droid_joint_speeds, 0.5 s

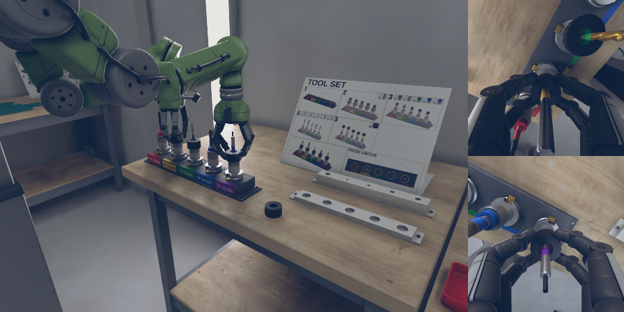R joints -6 -34 69 64 138 122 -154, 417 -162 113, 0 0 -100, 48 -88 0, 22, tips 19 -19 146, 18 19 146, -18 18 146, -18 -18 146. L joints -19 3 1 109 119 149 169, 416 84 115, 0 0 -100, -86 -51 0, 20, tips 18 18 147, 18 -18 147, -18 -20 147, -18 19 147. Torso joints 827. Base. Camera -160 -694 425, 68 63 -38, 67 -75 -4

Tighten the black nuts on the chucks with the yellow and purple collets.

[0.00, -0.01, 0.00, 0.01, 0.00, 0.00, 0.00, 0.96, 0.000, 0.009, -0.005, 0.000, -0.012, -0.008, 0.000, -0.010, -0.006, 0.000, 0.010, -0.006, 0.00, 0.00, 0.00, 0.00, 0.00, -0.01, 0.01, 0.99, 0.000, -0.026, -0.014, 0.000, 0.043, -0.020, 0.000, 0.040, -0.020, 0.000, -0.042, -0.019, 0.000, 0.000, 0.000, 0.000]
